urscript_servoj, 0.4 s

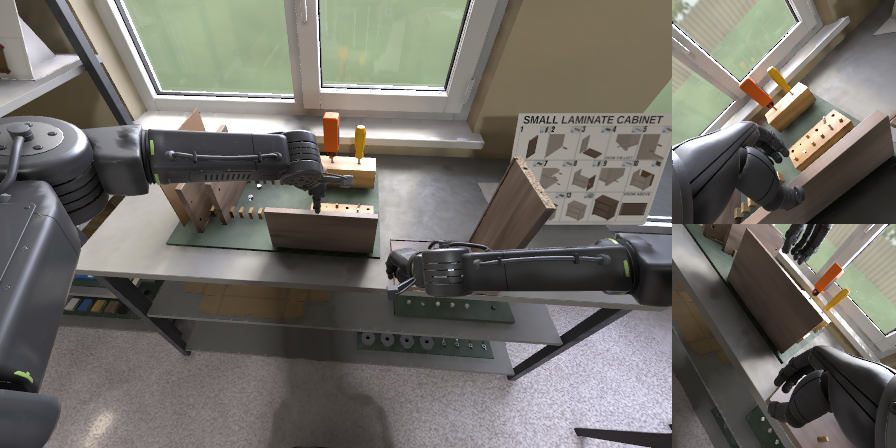R joints 85 43 -115 120 32 -57 83, 472 -103 814, 0 0 -100, 95 30 0, 18, tips 12 24 104, 20 54 105, 5 55 105, -8 34 55, -18 33 50. L joints 97 28 -108 94 58 -62 77, 602 76 917, 0 0 -100, -100 2 0, 39, tips 13 -14 104, 17 -65 105, 3 -65 105, -11 -67 102, -23 -67 92. Torso joints 680. Base. Head 4 47. Camera 134 5 1350, 68 5 -73, 7 -100 0
servoj([1.4914, 0.7586, -2.0015, 2.0952, 0.5544, -0.9910, 1.4463]) # right
rq_move(199) # right
set_thumb([0.012, 0.024, 0.104]) # right
set_index([0.020, 0.054, 0.105]) # right
set_middle([0.005, 0.055, 0.105]) # right
set_ring([-0.008, 0.034, 0.055]) # right
set_little([-0.018, 0.033, 0.050]) # right
servoj([1.6945, 0.4944, -1.8789, 1.6385, 1.0139, -1.0853, 1.3452]) # left
rq_move(131) # left
set_thumb([0.013, -0.014, 0.104]) # left
set_index([0.017, -0.065, 0.105]) # left
set_middle([0.003, -0.065, 0.105]) # left
set_ring([-0.011, -0.067, 0.102]) # left
set_little([-0.023, -0.067, 0.092]) # left
set_torso([0.680])
set_base([0.000, 0.000, 0.0000])
set_head([0.0697, 0.8197])

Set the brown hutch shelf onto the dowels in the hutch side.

servoj([1.4920, 0.7586, -2.0013, 2.0953, 0.5554, -0.9912, 1.4458]) # right
set_thumb([0.012, 0.025, 0.104]) # right
set_little([-0.017, 0.033, 0.050]) # right
servoj([1.6376, 0.4766, -1.9207, 1.6180, 0.9380, -1.0378, 1.4017]) # left
rq_move(130) # left
set_index([0.017, -0.066, 0.105]) # left
set_ring([-0.011, -0.066, 0.102]) # left
set_base([0.000, 0.000, -0.0001])
